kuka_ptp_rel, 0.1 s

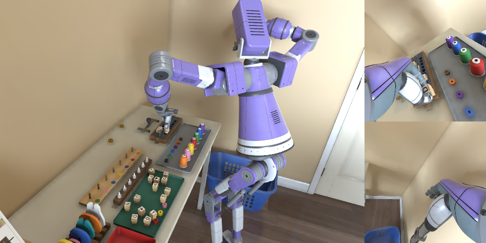R joints 23 114 18 111 102 -64 29, 451 -355 442, 0 0 -100, 100 0 0, 96, tips 15 -12 123, 21 106 124, 4 106 125, -13 107 122. L joints 0 115 -27 129 -17 3 89, 316 297 117, -1 0 -100, -65 76 1, 8, tips 15 -30 124, 16 -61 125, 7 -45 62, -10 -43 56. Torso joints 462. Base. Camera -760 1061 893, 68 -55 -48, -59 -80 8

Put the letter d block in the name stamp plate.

L: PTP_REL {A1 -7.43, A2 2.18, A3 8.93, A4 -3.04, A5 1.56, A6 0.83, A7 1.19}
L: GRIP(0.0)
